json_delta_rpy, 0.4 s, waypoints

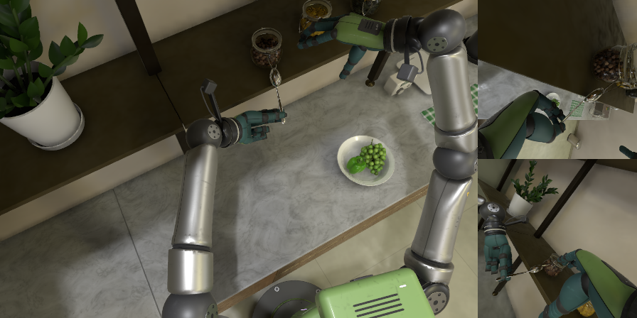R 562 -149 1613, 33 33 -89, 66 59 46, 96, tips 15 -12 123, 21 106 124, 4 107 125, -12 107 122, -28 103 103. L 533 -39 1495, -18 -98 -10, -57 2 82, 0, tips 17 -39 124, 25 -52 126, 6 -51 123, -10 -43 56, -22 -42 51. Camera 148 189 2173, 42 -12 -90, -38 -93 -5

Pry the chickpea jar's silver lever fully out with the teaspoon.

{"right": {"position": {"x": -2.3, "y": -7.1, "z": 1.2}, "rotation": {"roll": -0.1, "pitch": 0.0, "yaw": 1.2}, "grip": 0.99, "thumb": {"thumb_x": 0.0, "thumb_y": -0.1, "thumb_z": 0.3}, "index": {"index_x": 0.0, "index_y": 0.0, "index_z": -0.2}, "middle": {"middle_x": 0.0, "middle_y": 0.2, "middle_z": 0.0}, "ring": {"ring_x": 0.1, "ring_y": -0.7, "ring_z": 0.0}, "little": {"little_x": -0.5, "little_y": 0.6, "little_z": -0.4}}, "left": {"position": {"x": -3.5, "y": 0.3, "z": 9.2}, "thumb": {"thumb_x": 0.7, "thumb_y": -17.1, "thumb_z": -6.6}, "index": {"index_x": -3.0, "index_y": 9.5, "index_z": -3.8}, "middle": {"middle_x": -0.9, "middle_y": 6.5, "middle_z": -4.0}, "ring": {"ring_x": -0.1, "ring_y": -0.2, "ring_z": -0.3}, "little": {"little_x": 0.6, "little_y": 0.6, "little_z": 0.1}}}
